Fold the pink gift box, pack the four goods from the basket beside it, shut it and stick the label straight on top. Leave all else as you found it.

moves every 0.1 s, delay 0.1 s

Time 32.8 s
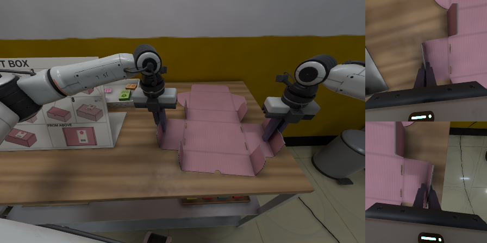C546 R582607330501600500600499492011e619535265 L483604339503600500600497492003e412545308 E512546

R499501501500500500500 L501501501500500500500
hold
hold
hold
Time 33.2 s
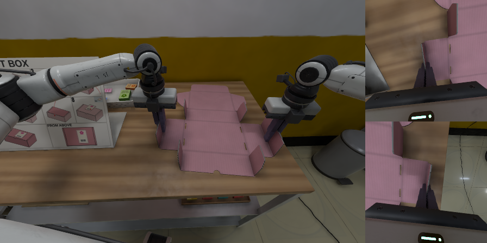C546 R582607329502600500600498492002e619534265 L483604338503600500600497492002e412545308 E512546

hold
R497501501500500501500 L499508500499500501500
R496501501500500502500 L498513499499500502500
L498513499
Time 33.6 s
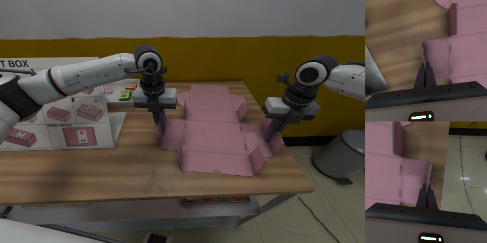C546 R582607330501600500600499492002e619535265 L482605339502600501600498492002e413545308 E512546

R496502501 L498513499499500502500
hold
hold
R495490503500499501500 L501499497
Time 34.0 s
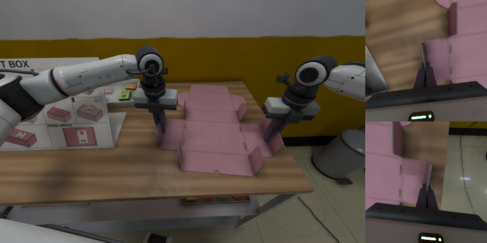C546 R582608330501600500600499492002e619535265 L482605339501600501600499492003e413545309 E512546

R493478504 L504485496499499501500
R490471502500498501500 L510474494499498500500
R485472500 L516470492
R479475500500498502500 L520474491499499499500
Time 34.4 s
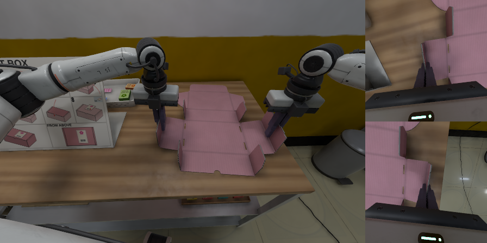C546 R580598330502600500600498493002e617531266 L484598337499600500600501494002e416541310 E512546

R474479499 L524477490499499498500
R471484498500498503500e495498504 L528481489499499497500e519488506
R470489498e490492508 L531486490499499498500e520483505
R471495498500498502500 L531493490499499498500e520486504
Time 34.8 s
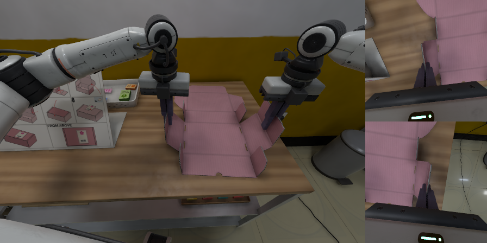C546 R571589330501600500600499496002e613527270 L493588333499600501600501496002e425534312 E512546

R477499498500498501536 L525499490499499498533
R498505498 L505509494
R520510498500500501540 L483517498499500499540
R529511498500500501540 L472521498499500499540
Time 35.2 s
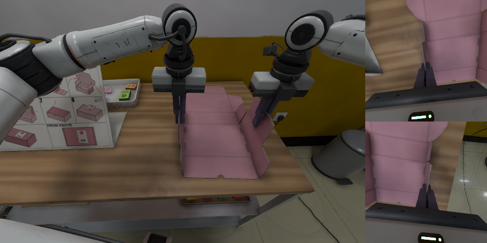C546 R567587329501600500600499498002e613526270 L498585331499600501600501498003e425533312 E512546

R528505500500501501540 L473516499499500499540
R519485500500502501535 L480489500500499499540
R508470500500504500538 L490470500500497500540
R498464501500510499500 L501464500500491500530e504473499
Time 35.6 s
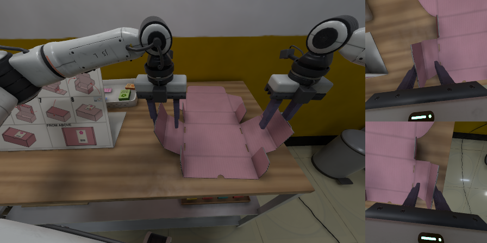C546 R576585329499600500600501496055e616525266 L488586331500600500600500499078e417532310 E512546

R489467502500516500500 L510465498500485500513e511470500
R483479506500518500500 L516477492500482500500e516480502
R480493511500518500500 L520492487499481500500e516490503
R478501514500518500500 L522500485499482500500
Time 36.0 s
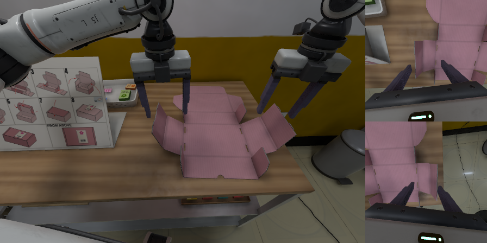C546 R572574330499600500597501476080e613521268 L491574329500600500598500519100e420524310 E512546

R477503514500518500500 L523502483500482500500
R477503515500518500500e479495514 L524502482500482500500
R477503515501518500500 L523503483500482500500
R477503515501518500500 L522504483500482500500
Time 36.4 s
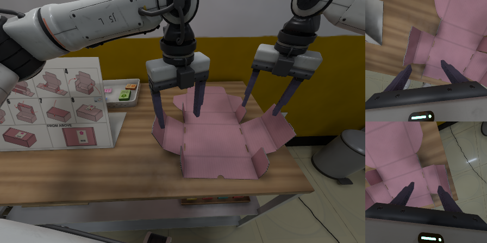C546 R561575337500600500585500447080e601518276 L503575321500600500587500549100e431522312 E512546

R479506514500518500500 L522505483500482499500
R482509513500517500500 L519508484500482499500
R486512512501517500500 L514512486500482500500
R488514512501518500500 L512515487500482500500
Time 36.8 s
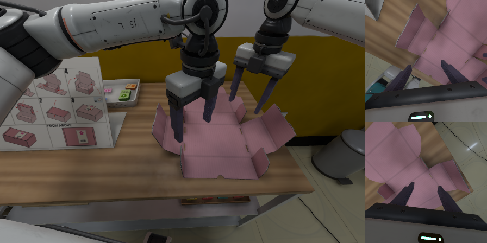C546 R553577342500600499569500428080e594519281 L511577314500600500573500568100e437521312 E512546

R489515512501518500500 L511516487500482499500
R489516512500518500500 L511516487500482499500
R490517511500518500500 L511516487500482500500
R491517511501517500500 L510517488500482500500
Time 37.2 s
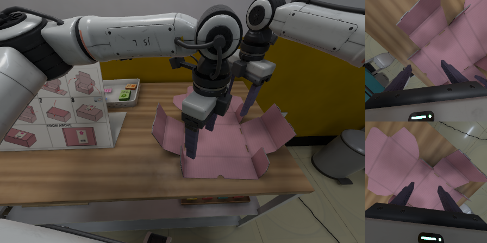C546 R547585348500600499543499410080e586524285 L517585308500600501548500588100e443523313 E512546

R492518510501517501500e488505506 L508518489500482499500
R493520509500518500500e489507503 L507520492500482499500
R494521507501518500500 L506521495500482500500
R496522505501517500500 L504522496499483500500
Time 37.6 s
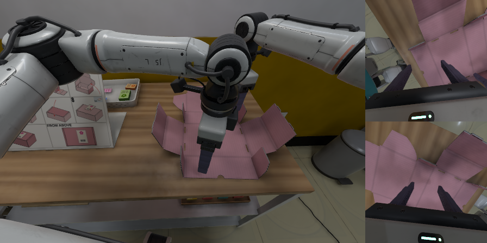C546 R544592352500600500520500402080e581526287 L520592304500600501525499597100e445525313 E512546

R498520504500515500500 L503521497500485499500
R498514503500509500500 L501514499500491500500
R499506502501504500500 L501506500500496500500
R500501500
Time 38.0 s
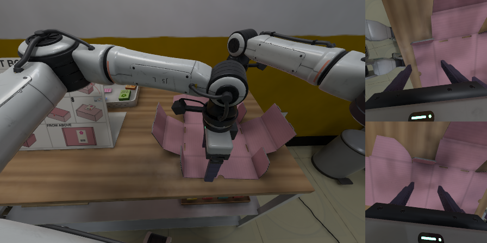C546 R543600354500600500499500400080e579530288 L521600303500600500504500600100e447529314 E512546

hold
L499500500
hold
hold
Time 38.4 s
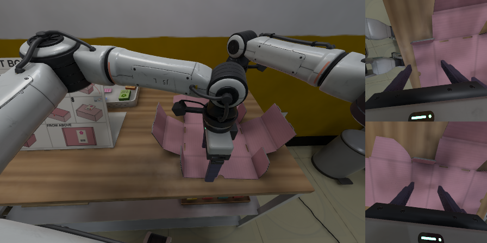C546 R543600354500600501498501400080e580530288 L521601303500600500502500600100e447529314 E512546

hold
hold
L499500500
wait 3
R500511503 L500510503504500500500e501499500
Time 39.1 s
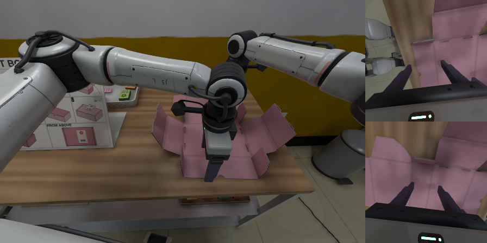C546 R543600354500600501498501400080e580530288 L521601303500600500502500600100e447529314 E512546

R500520505 L500519505507499500500e503501500
R500521503 L501518504
R500516501 L501513502502500500500
R500514501500500500500 L500507504
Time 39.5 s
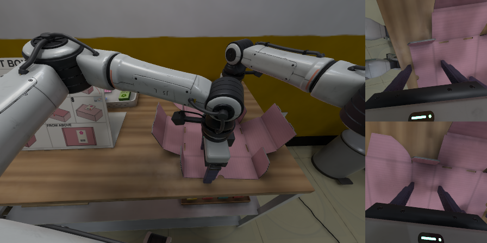C546 R543608355500600500498500400080e578535289 L521607304500600507502493600100e448530314 E512546

R500514501 L500504506
R500515501 L500504509500500500500
L500502512
L500494513
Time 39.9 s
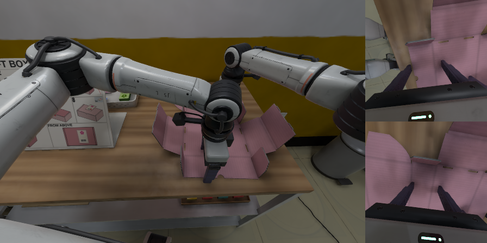C546 R543608356500600500498500400080e577536290 L521608306500600506502494600101e448531315 E512546

L500484512
L501478515
L502477518
L502478522
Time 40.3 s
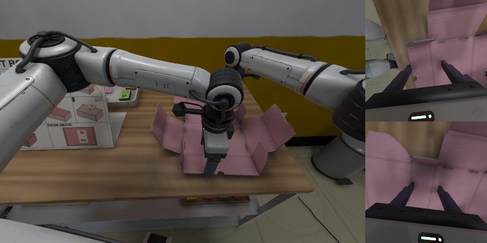C546 R543608356500600500497500400080e577535290 L521603308500600505503495600102e447529314 E512546

L502482520
L501494500
L500508479
L500524477
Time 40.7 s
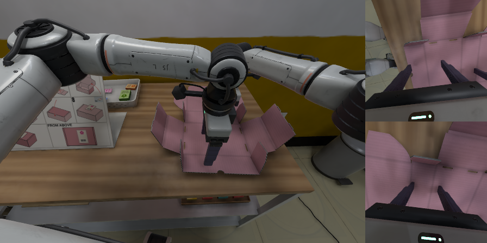C546 R543608356500600500498500400080e577535289 L521596309500600507502493600100e447526314 E512546

L501535492
L501525506
L500506513
L500491514
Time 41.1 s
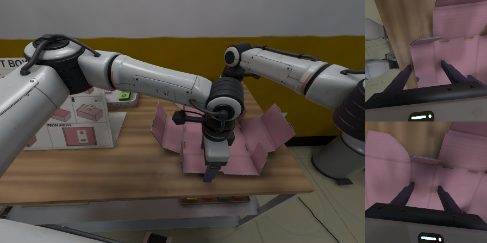C546 R543608356500600500498500400080e577535290 L521607307500600508502492600100e447530314 E512546

L501482513
L501479518
L500481522
L500485526
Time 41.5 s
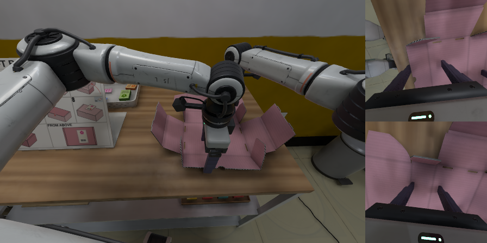C546 R543608356500600500498500400080e577535290 L521599312500600506503494600101e447527314 E512546

L500489530
L500494532
L500497529
L500500519
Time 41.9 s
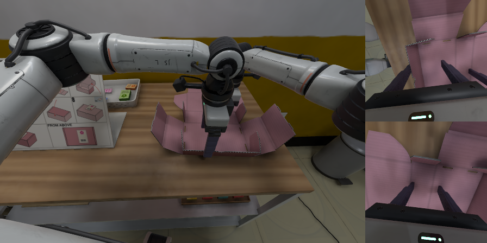C546 R543608356500600500498500400080e577535290 L522594321500600506502494600100e446526314 E512546

L500501509
hold
hold
L500516502498500500500
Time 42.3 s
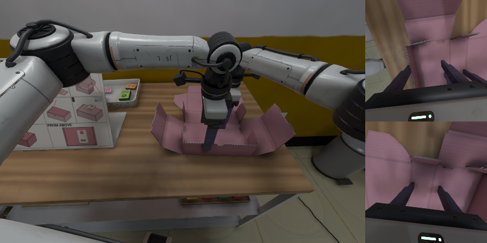C546 R543608356500600500497500400080e577535290 L522594325500600507502493600100e447526314 E512546

L500530500495500500500
L499534500493499500500
L500531502492499500500
L500525502
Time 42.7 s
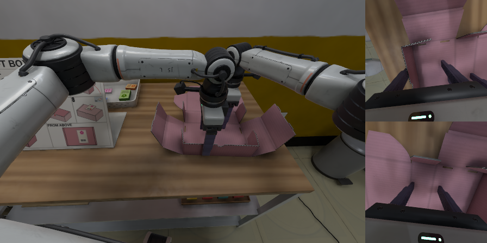C546 R543608356500600500498500400080e577535290 L522603324501600499502501600100e447532315 E512546

L500520502
L500516501
hold
hold
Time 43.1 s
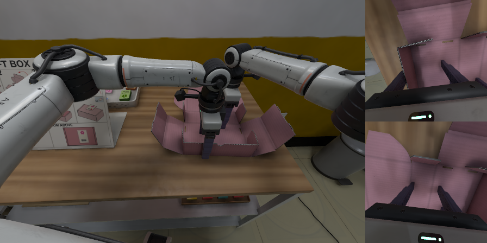C546 R543608357500600500498500400079e577536290 L522608325501600499501501600099e448535315 E512546

hold
R506501503501500500500 L500514501
R515488507502501500500
R527483512505501500500e520486494
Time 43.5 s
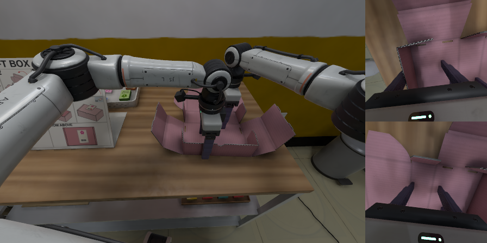C546 R544608356500600500498500400080e577535290 L522608325501600500501500600099e448535315 E512546

R535486513507500500500
R539493510506500500500
R537496504505500500500
R523499496
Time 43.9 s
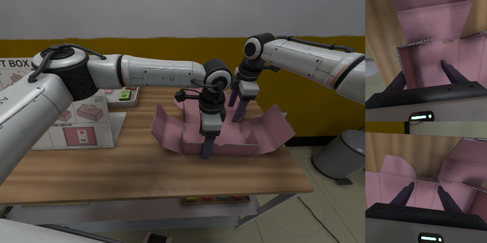C546 R560601361500600510497510401080e591531285 L522608325500600500501500600099e447535315 E512546

R508500491
R500496490499500500500
R499492489497500500500
R499490487495501501500
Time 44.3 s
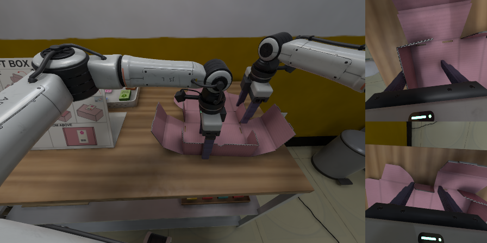C546 R564599357501599512497512401081e596530282 L522608325500600500501500600099e448535315 E512546

R499489484494500501500
R499488480493500500500e504489495
R499490476493500500500
R499493474493500500500
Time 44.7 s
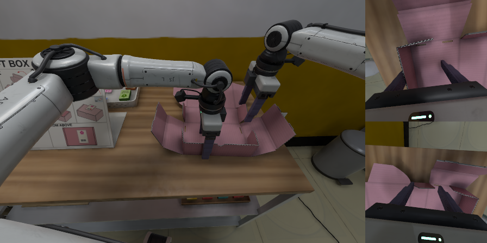C546 R563591351500600507496507400081e600524280 L522608325500600500501500600099e448535315 E512546

R499497472493500500500
R500501471493500500500
R500505471493500500500
R499509473493500500500
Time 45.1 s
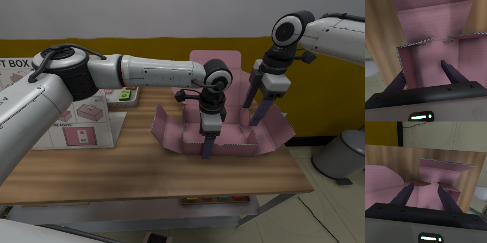C546 R563588341500600503496503400081e604523277 L522608325500600500501500600099e448535315 E512546

R499512477494500501500
R500515486498500501500
R501517495501500500500e507502495
hold
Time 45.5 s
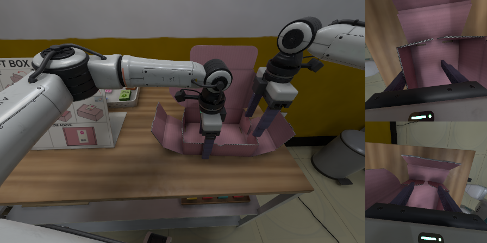C546 R562590332500600501496501400079e610523273 L522608325500600500501500600099e448535315 E512546

R501514499
R501514499498500500500
hold
hold
L488496494497503500500
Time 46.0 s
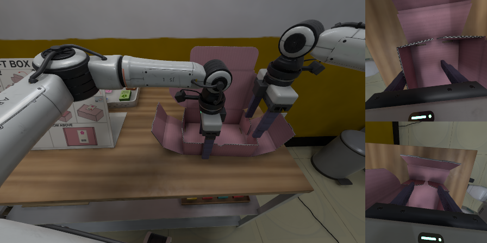C546 R562590332500600502496502400080e610523272 L522608325501600500501500600099e448535315 E512546

L478477488500506500496e474481499
L478459490500511500500e476473497
L483453494499515500485e481476496
L485456500498517500500e483481496
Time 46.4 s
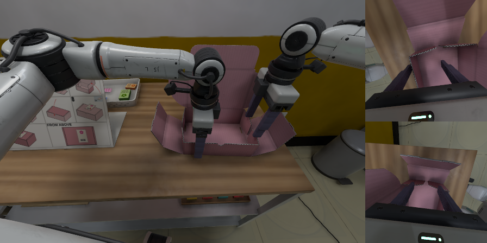C546 R562590331500600502496502400079e610522272 L514595321501600502513498599086e438525314 E512546

L485462504499519499486e484485496
L484471508500519498500e481491496
L483479510500519497486
L482483511500519496500
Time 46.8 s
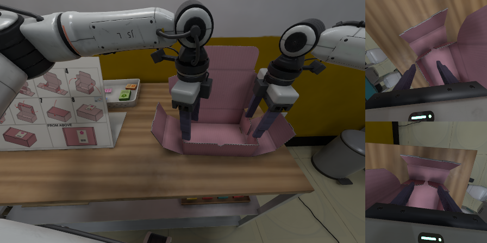C546 R562590331500600502496502400079e610523272 L507580323504600501541497591061e429521312 E512546

L481483511500518496492
L479486512501518496500
L476490512502518496497
L472495511503518496500
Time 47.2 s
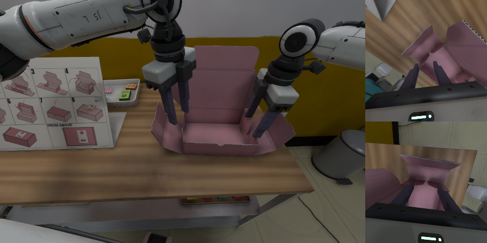C546 R562590331499600502496502400079e610523272 L497573327511599501564492576046e417522309 E512546

L469499511504518496497
L468500511505518495500
L469500510505518495497
L469502508505518496500
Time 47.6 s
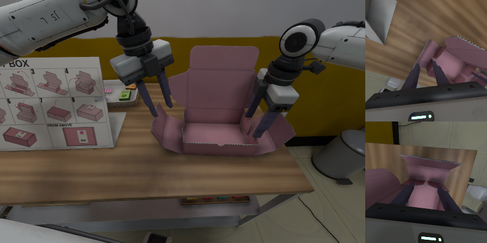C546 R562590331499600502496502400079e610523272 L485572331519598503580483557043e405526304 E512546

L471504506505517496500
L477508501506517495500
L482512496507516493504
L485514492507516493500
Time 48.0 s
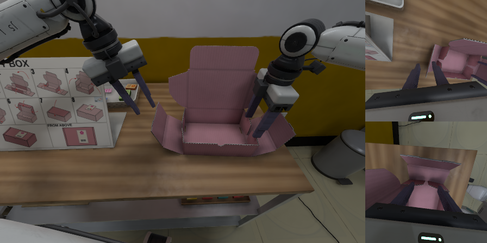C546 R562590331500600502496502400079e610523272 L472574332529595506591470529040e388533292 E512546

L486515490507516493506
L486516490507516493500
L487515491507514493500
L492509495504509496500
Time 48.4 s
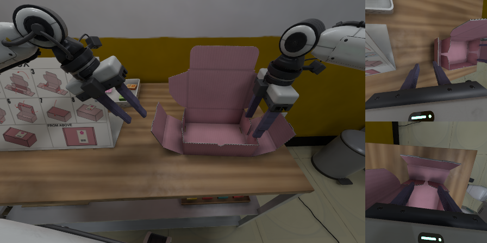C546 R562590331500600502496502400079e610523272 L466579328540591509591460505046e379537281 E512546

L498503499501503499500
hold
hold
L500501501
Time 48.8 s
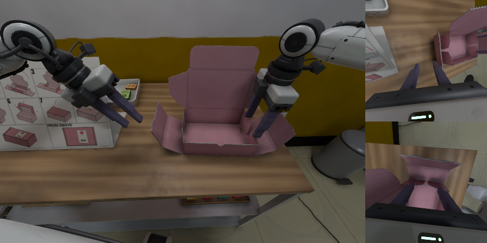C546 R562590331500600502496502400079e610523272 L464581327544589509590456497046e376538276 E512546

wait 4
L501502502
hold
hold
hold
L508517503501499492500
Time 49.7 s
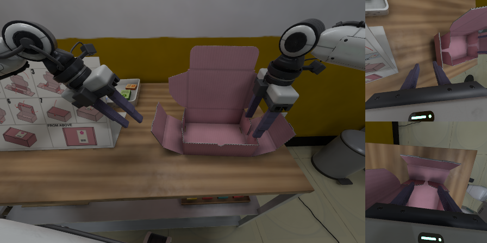C546 R562590331500600502496502400079e610523272 L464582327544589509590456497046e376538277 E512546

L518531506503498484500
L527526508505496482500
L535513510507495484500
L539503512507494487500
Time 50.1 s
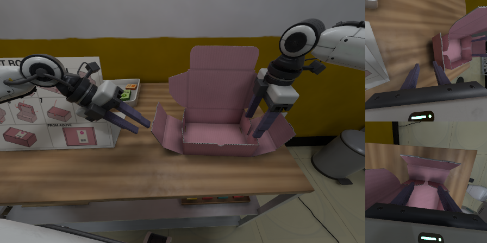C546 R562590331500600502496502400079e610523272 L473591329561577516579438497046e374542272 E512546

L540498515507493489500e509505515
L538495519507493493500e512503521
L534495521507494496500
L531498521506493498500
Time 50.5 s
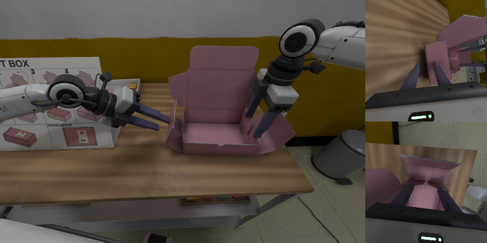C546 R562590331500600502496502400079e610523272 L490590336569566530570428497046e379544281 E512546

L528501519506492500500
L526503515507493502500
L524504512507494503500
L519504508506494507500
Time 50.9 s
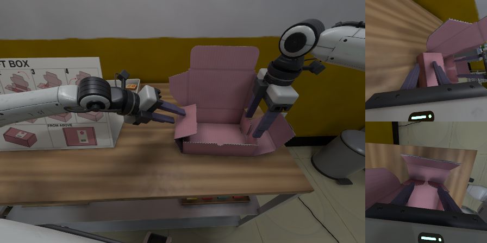C546 R562590331500600502496502400079e610523272 L500589342566563541570429497046e385547289 E512546

L513504506506494512500
L509504505506495515500
L505505505506496517497
L502505504507496517500
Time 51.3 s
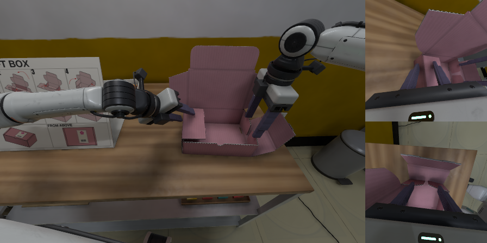C546 R562590331500600502496502400079e610523272 L507590345552567552580441496046e397548299 E512546

L502505504508496518500e535490521
L502505504508497518500
L501506504508497517497
L501508504508497517500
